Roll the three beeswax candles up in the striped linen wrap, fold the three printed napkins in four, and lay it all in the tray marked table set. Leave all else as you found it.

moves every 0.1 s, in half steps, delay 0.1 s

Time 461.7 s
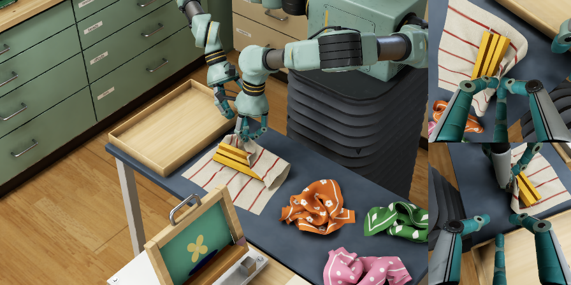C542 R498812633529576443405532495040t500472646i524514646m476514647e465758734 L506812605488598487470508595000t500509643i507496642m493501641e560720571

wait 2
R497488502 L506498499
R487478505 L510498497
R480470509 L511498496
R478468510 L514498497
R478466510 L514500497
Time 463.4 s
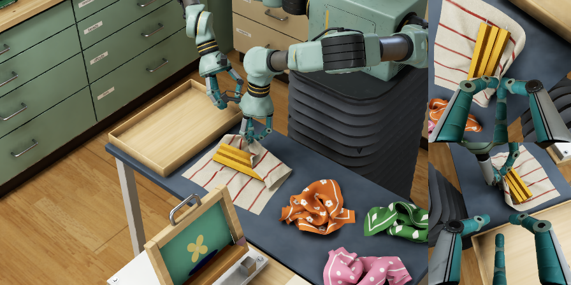C542 R494806637530577443406533495040t500472646i524514646m476514647e469755741 L510814606489599488469508595000t500509643i507496642m493501641e563720572

B450500501
B452500501
B463500500
B480500500
hold
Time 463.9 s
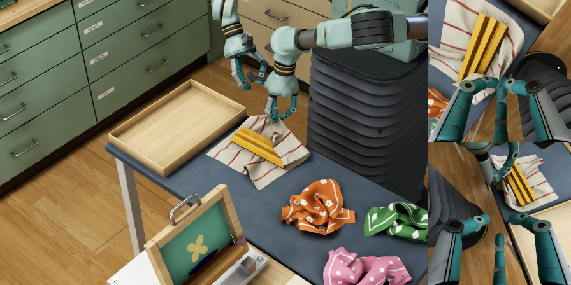C542 R511804656529576442405532494040t500472646i524514646m476514647e485755757 L528812625487598487470509595000t500509643i507496642m493501641e579720589

hold
hold
hold
hold
hold
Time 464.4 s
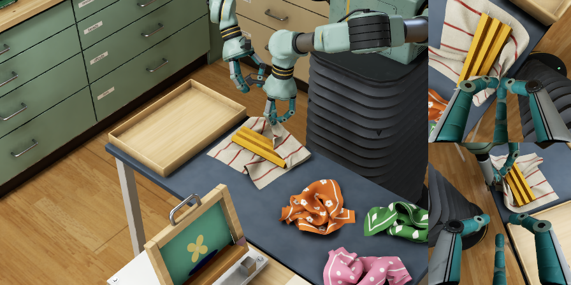C542 R510805654530577443406532494040t500472646i524514646m476514647e486755758 L527813623488598487469508595000t500509643i507496642m493501641e580720590

hold
hold
hold
hold
hold
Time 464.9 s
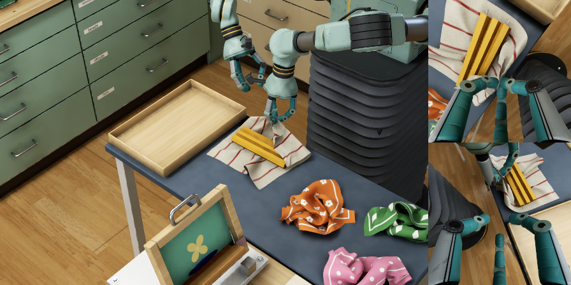C542 R510805655529577443406532494040t500472646i524514646m476514647e486755758 L527813624488598487469508595000t500509643i507496642m493501641e580720590

hold
hold
hold
R494492501506502499500t500497500i503502500m497501500 L505502504498500501500
R485486506512502498500 L508504509497500504500
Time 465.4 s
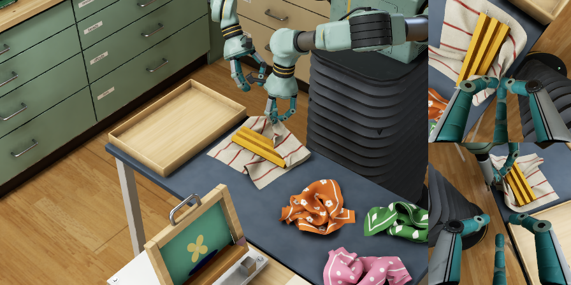C542 R510805655529577443405532495040t500472646i524514646m476514647e486755758 L527813624488598487469509595000t500509643i507496642m493501641e580720590

R480482509519504496500 L511506515496500505500
R478480510521504497500 L513508515494500506500
R479480507521504497500 L511510515494500506500
R478480506521506497500 L512510514494500506500
R478480506520506495500 L510510513494500506500
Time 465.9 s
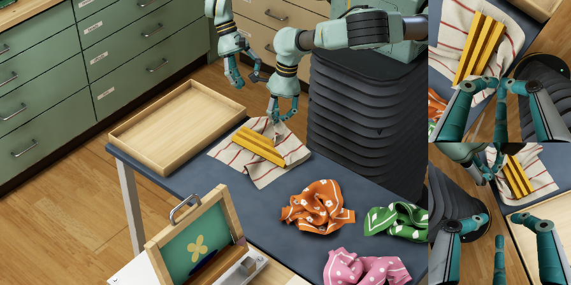C542 R506802657530583452406534501046t500469646i527515646m473515647e484754756 L529815626485598484469511594000t500509643i507496642m493501641e578720592

R480480505520506495500t500496500i504502500m496502500 L511512515494502506500
R480480505521504497500 L511512515494502506500
R481480504522504499500m497502500 L511514515494500506500
R483480503523506501500 L511514512494500506500
R485482502523506501500 L511516512494500506500
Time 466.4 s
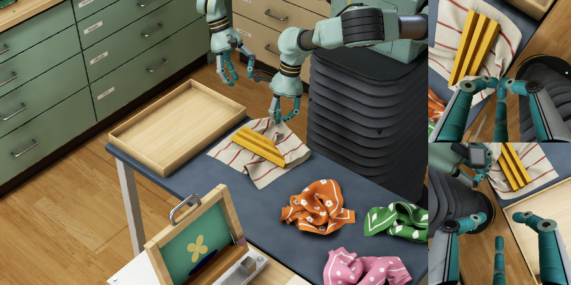C542 R501799658530588463407536510054t500465646i530517647m470517647e482751750 L530818629481596480469514594000t500509643i507496642m493501641e576720595

R484482500523506501500 L510516510494500506500
R484482500522506499500 L511518512496500505500
R484480500522506499500 L510518510496500505500
R486482499522506499500 L510518510496500505500
R493486499516504500500 L507512508496500505500
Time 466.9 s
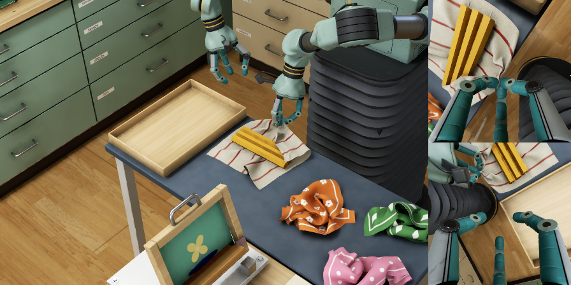C542 R497796658529593477408534519054t500465646i530518647m470517647e480748743 L531822631478595476469516594000t500509643i507496642m493501641e574721598

R497490499
L504500503
hold
hold
hold
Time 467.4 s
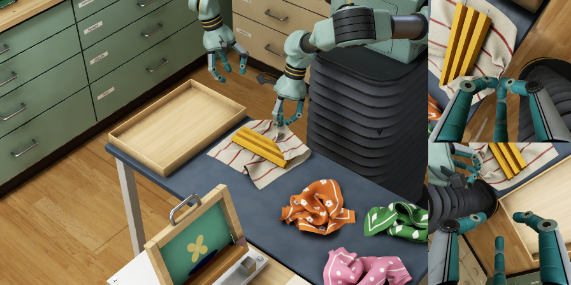C542 R496795658529594481408533522054t500465646i530518647m470517647e479746739 L532823632477594475468517593000t500509643i507496642m493501641e572722600

hold
L505502502
L507508505
L511512508
L511512508t500479485i472516476m527512477
Lt500487491i480512485m518507486
L506502503t500503500i499501499m500496500
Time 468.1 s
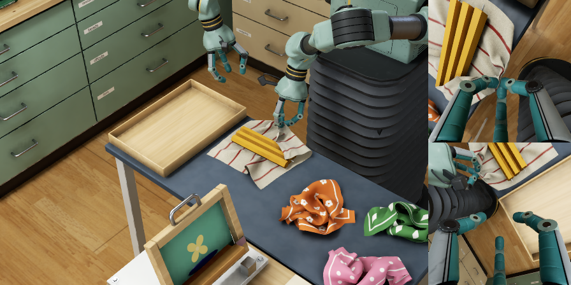C542 R496795658529594481408533522054t500465646i530518647m470517647e479746739 L533825633477594475468517593000t500509643i507496642m493501641e571724600

Lt500515503i513493504m486488505
Lt500517504i516491505m483486506
Lt500514504i516491505m484487506
Lt500505502i507496502m493494502
Lm499498500
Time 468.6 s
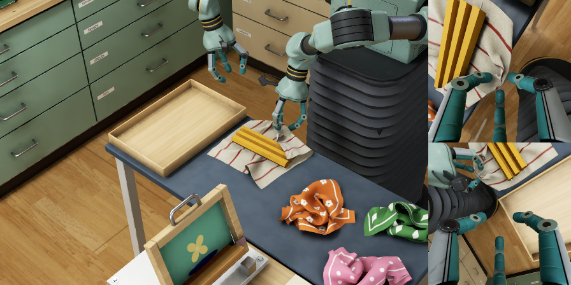C542 R496795658529594481408533522054t500465646i530518647m470517647e479746739 L533825633477594475468517593035t500526647i522488647m478487647e571724600

hold
Lm501501500
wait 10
L514496508
L525492516
L530488517
L529484511t500502500i502499500m498499500
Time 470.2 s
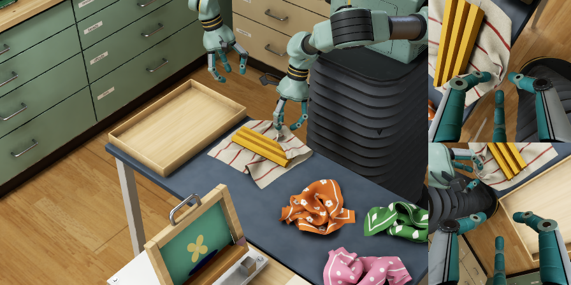C542 R496795658529594481408533522054t500465646i530518647m470517647e479746739 L535825634477594475468517593035t500526647i523487647m478487647e571724601

L525480500504500495500
L520476491510500490500m498499500
L518470483515500485500
L518466479516500484500
L518462471516500484500
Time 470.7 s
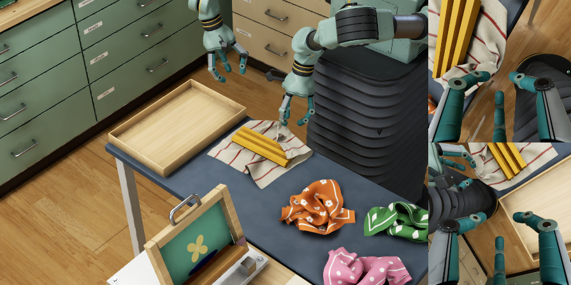C542 R496795658529594481408533522054t500465646i530518647m470517647e479746739 L539822634481596479469514594039t500528647i524486647m476486647e574721597

L520458466518500483500
L518452458518500483500
L516452454517500486500
L512462464513500490500
hold
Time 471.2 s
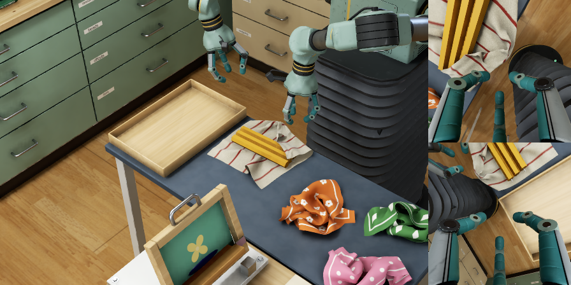C542 R496795658529594481408533522054t500465646i530518647m470517647e479746739 L543814627492599491470507595040t500528647i525486647m476486647e584718586

hold
hold
hold
hold
hold
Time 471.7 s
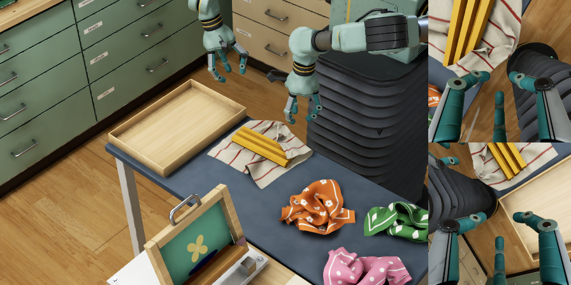C542 R496795658529594481408533522054t500465646i530518647m470517647e479746739 L543811625494600494470504595040t500528647i525486647m476486647e588717583

hold
L503500498
hold
hold
L503498498
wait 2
L513498479506508506500t500507500i506496500m494496500
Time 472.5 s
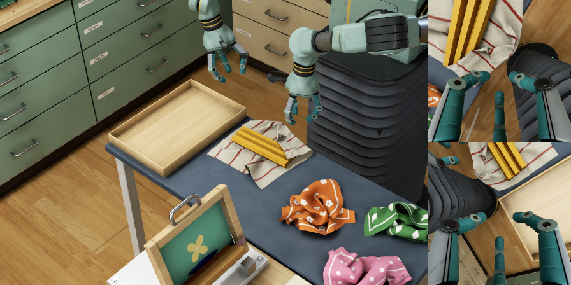C542 R496795658529594481408533522054t500465646i530518647m470517647e479746739 L543811625494600494470504595040t500528647i525486647m476486647e588717583

L525498459511516515500
L533498440515524519500
L535500437517526522500m497499500
L533500440520526523500
L529502445520526523500
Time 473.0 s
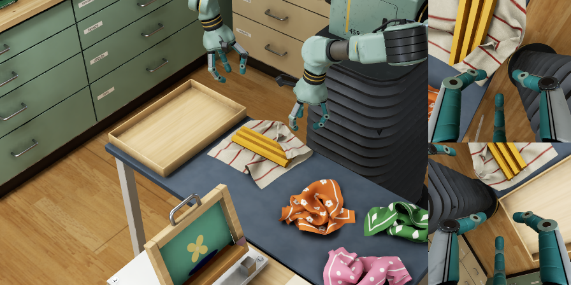C542 R496795658529594481408533522054t500465646i530518647m470517647e479746739 L547811617485599502480495598053t500534647i530482647m470483647e599719572

L523502451520526523500e600538437
L517502454517526522500
L513504458517526522500
L511506462517526522500
L505506468520526523500
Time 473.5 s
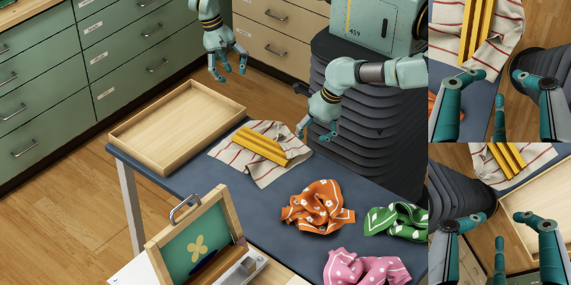C542 R496795658529594481408533522054t500465646i530518647m470517647e479746740 L551812607471594518500481598054t500534647i530482647m470483647e620726560

L500506472518526524500
L494510478516522521500
L488516484511516519500
L483524486510512517500
L482530489507510517500
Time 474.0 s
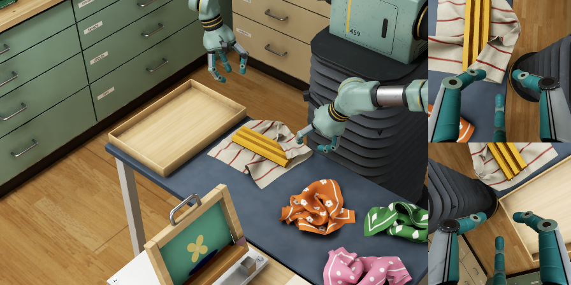C542 R496795658529594481408533522054t500465646i530518647m470517647e479746740 L550814602462586534520471594054t500534647i530482647m470483647e632737554

R503498501 L484530493507508517500
L485526497507508517500
L486518503
L486510508
L486504512
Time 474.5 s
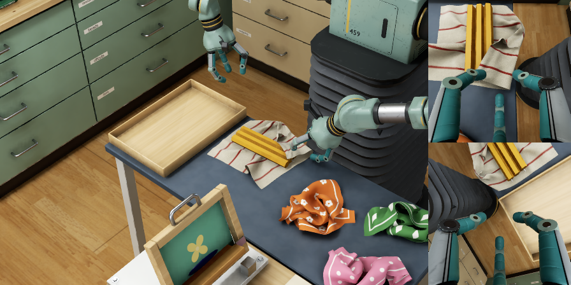C542 R496795658529594481408533522054t500465646i530518647m470517647e479746740 L546820601456580541529470591054t500534647i530482647m470483647e633747552

L484500516
L483500519
L483498519
L482498521
L482498521
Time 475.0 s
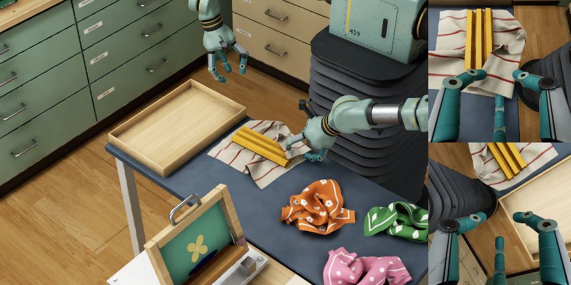C542 R496795658529594481408533522054t500465646i530518647m470517647e479746740 L542821604455579541530469590054t500534647i530482647m470483647e629748553

L483498519
L486496517
L490490510
L495484507
L495478503
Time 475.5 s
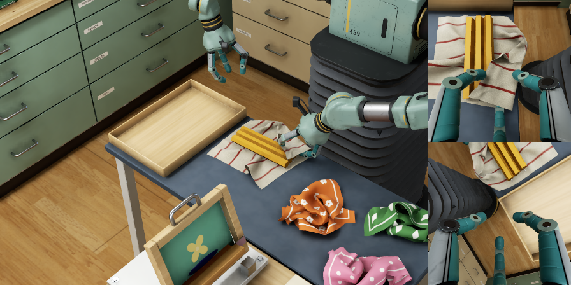C542 R496795658529594481408533522054t500465646i530518647m470517647e479746740 L539820607455579541529469591054t500534647i530482647m470483647e624748554

L496476500
L494476497
L492480493
L489484488
L487488485e492498502
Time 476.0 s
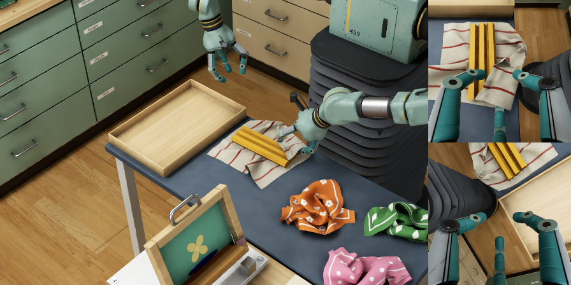C542 R496795658529594481408533522054t500465646i530518647m470517647e479746740 L537816607455579541530469591054t500534647i530482647m470483647e624746554

Le492500502
L496496493
hold
hold
hold
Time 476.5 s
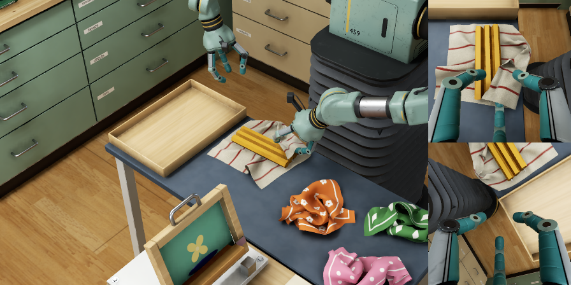C542 R496795658529594481408533522054t500465646i530518647m470517647e479746740 L535815605455579541530469591054t500534647i530482647m470483647e623745555

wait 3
L502496503
hold
hold
L503498501
hold
hold
Lt500496499i497502499m503502499
Lt500491497i490506497m510505497
L503500498t500495500i495503500m505502500
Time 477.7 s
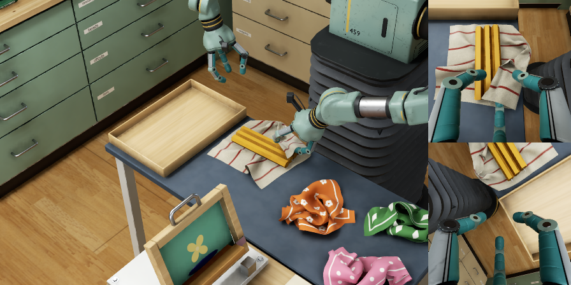C542 R496795658529594481408533522054t500465646i530518647m470517647e479746740 L535815605455579541530469591051t500533647i529483647m471484646e623745555

Lt500494499i492504498m508504498
L503502498t500485495i482510492m518510492
Lt500496501i497502501m502502501
L503500498t500500502i501500503m499500503
L503500498t500500501i500501502m500500502
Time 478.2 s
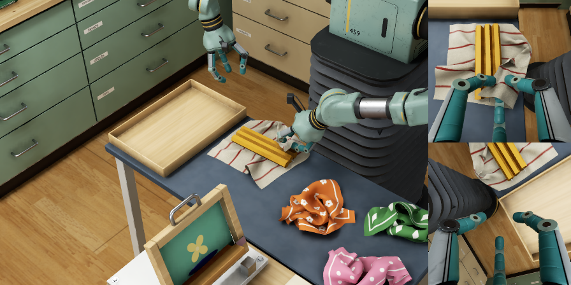C542 R496795658529594481408533522054t500465646i530518647m470517647e479746740 L535816605455579541530469591022t500520645i515491644m484491643e623746555

L503500498t500499501i500500502m500500502
L504500500t500495499i494503498m506503498
L504500500t500486494i483509491m516509491
L504500500t500496501i497502501m503502501
L503502498i501500503
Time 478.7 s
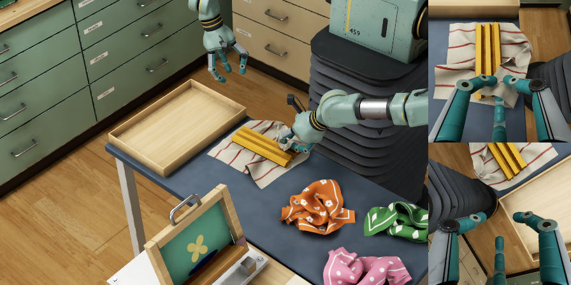C542 R496795658529594481408533522054t500465646i530518647m470517647e479746740 L535816604455579541529469591005t500512643i508495642m491495642e623746554

Lt500503504i503498505m496498505
L503500498t500497501i499500502m502500502
L503500498t500491496i489506494m511506494
L505500497t500497500i497502500m503501500
Lt500496501i497502501m503502501
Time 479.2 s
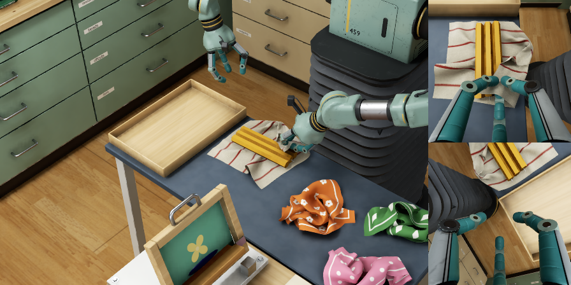C542 R496795658529594481408533522054t500465646i530518647m470517647e479746740 L535817604455579541529469591002t500510645i507496645m492496645e623746554

Lm497498502
Lt500496500i496502500
L503498501t500494499i494503499
Lt500494499
Lt500494499i494504499
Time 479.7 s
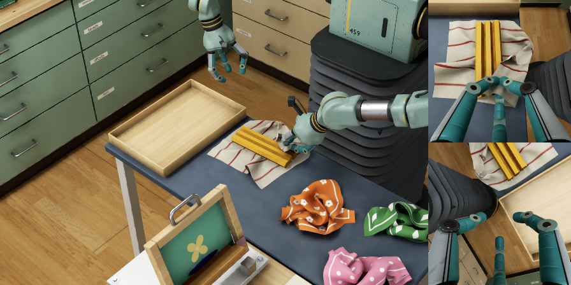C542 R496795658529594481408533522054t500465646i530518647m470517647e479746740 L536817603455579541529469591001t500507647i506496648m489494647e624747554

Lt500495497i493505496m505503497
Lt500482489i478515483m521512487
Lt500472480i466522467m533519473
Lt500468475i462524458m537521465
Lt500468475
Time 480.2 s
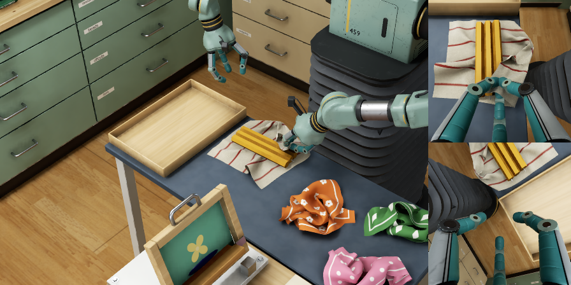C542 R496795658529594481408533522054t500465646i530518647m470517647e479746740 L535817603455579541529469591000t500505647i504496648m491495646e624747554

hold
hold
hold
hold
hold
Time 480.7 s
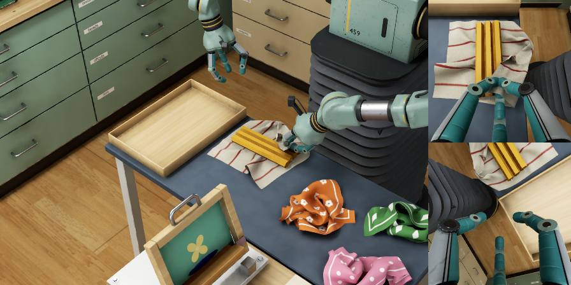C542 R496795658529594481408533522054t500465646i530518647m470517647e479746740 L535817603455579541530469591000t500504647i504496648m491495645e624747554

hold
hold
hold
hold
hold
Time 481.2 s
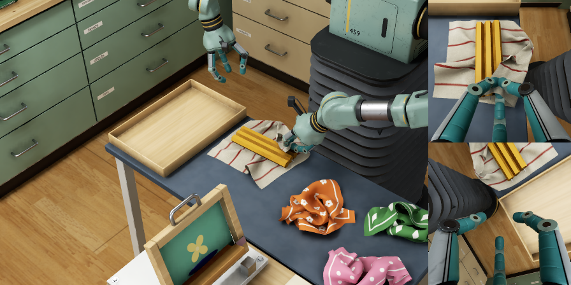C542 R496795658529594481408533522054t500465646i530518647m470517647e479746740 L535817603455579541529469591000t500504647i504496648m491496645e624747554

hold
hold
hold
hold
hold
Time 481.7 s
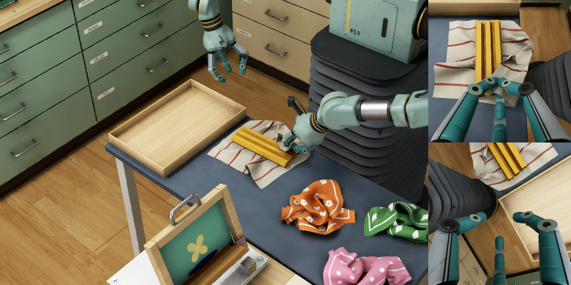C542 R496795658529594481408533522054t500465646i530518647m470517647e479746740 L535817603455579541530470591000t500504646i504495648m491496645e624747554

hold
hold
hold
hold
hold
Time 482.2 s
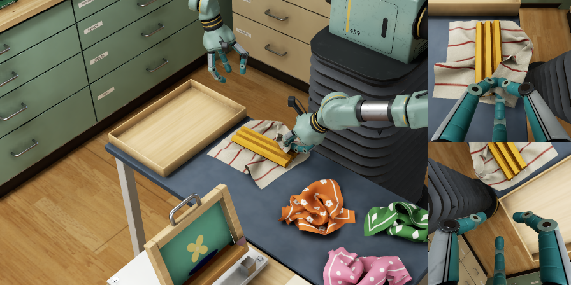C542 R496795658529594481408533522054t500465646i530518647m470517647e479746740 L535817603455579541529469591000t500504646i504495648m491496646e624747554

hold
hold
hold
hold
hold
hold
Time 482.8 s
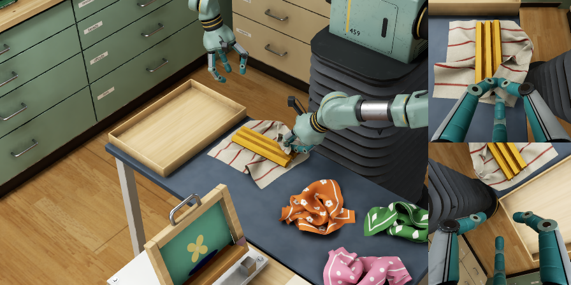C542 R496795658529594481408533522054t500465646i530518647m470517647e479746740 L535817603455579541529469591000t500503646i503494648m491496646e624747554

hold
hold
hold
L504494503499500503500
L505488502497500504500
L509484504496500505500
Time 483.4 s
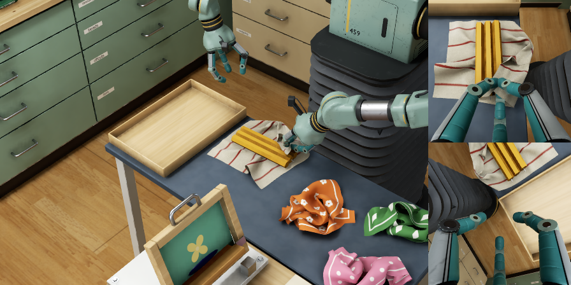C542 R496795658529594481408533522054t500465646i530518647m470517647e479746740 L535817603455579541530470591000t500503646i503494648m491496646e624747554

L512482505496500505500
L513482507496500505500
L515482506497500506500
L516480507495500507500
L518480508491500509500
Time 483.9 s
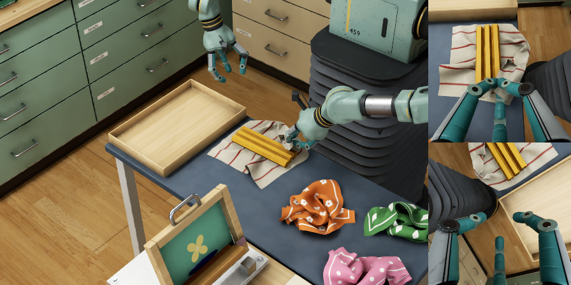C542 R496795658529594481408533522054t500465646i530518647m470517647e479746740 L537814604452579539531474591000t500503646i503494648m491496646e626744554

L525482511489500509500e512476500
L528482514490500510500e514474501
L530480517490500510500
L530480517491500509500
L524484514
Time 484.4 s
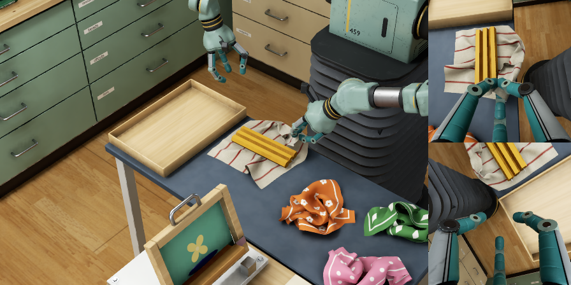C542 R496795658529594481408533522054t500465646i530518647m470517647e479746740 L542810606447578533532482593000t500503646i503494648m491496646e629739554

hold
hold
L503496501498500501500
hold
hold
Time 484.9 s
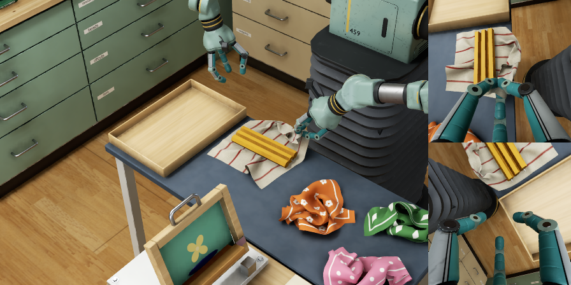C542 R496795658529594481408533522054t500465646i530518647m470517647e479746740 L543809607445577532532485593000t500503646i503494648m491496646e631738554

L504498503
hold
hold
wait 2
L517500509497498495500
L529502516494494490500
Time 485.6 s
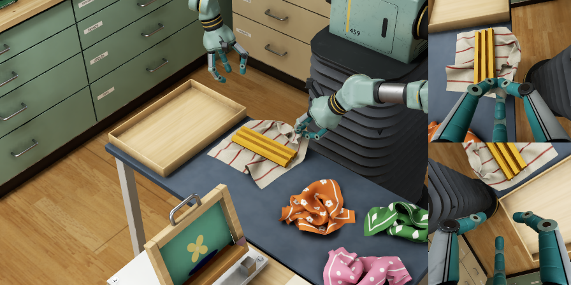C542 R496795658529594481408533522054t500465646i530518647m470517647e479746740 L544809608445578531532485593000t500503646i503494648m491496646e631738554

L538506522490490487500
L540510523489488485500
L540514526489488485500
L539518524489488485500
L540526526488486486500
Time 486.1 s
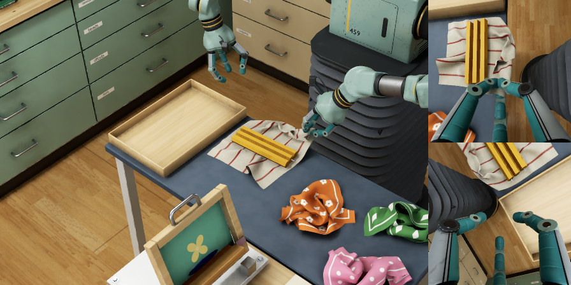C542 R496795658529594481408533522054t500465646i530518647m470517647e479746740 L550811611450583524526487596000t500503646i503494648m490497646e629736554

L541532528487484489500
L541540528485482490500
L540546526486480492500
L533550523486480492500e436532517
L527550519487482493500t500470477e437536519
